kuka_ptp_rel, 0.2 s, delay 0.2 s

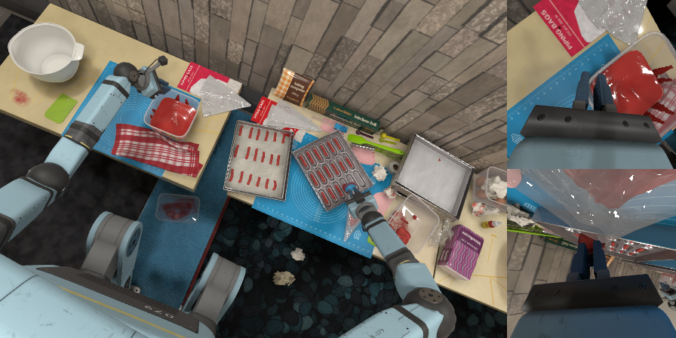R joints 71 49 -130 62 60 13 5, 675 -535 59, 67 26 -70, -66 64 -39, 10. L joints 31 12 -11 60 44 -63 130, 751 280 100, 43 -44 -79, -72 -70 0, 11. Torso joints 7. Camera 244 -109 1164, 31 -3 -95, 36 -92 15

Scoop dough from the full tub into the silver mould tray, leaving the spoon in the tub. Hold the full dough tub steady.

R: PTP_REL {A1 -0.53, A2 -0.25, A3 1.26, A4 -0.30, A5 -1.80, A6 -0.67, A7 1.31}
R: GRIP(7.9)
L: GRIP(9.9)
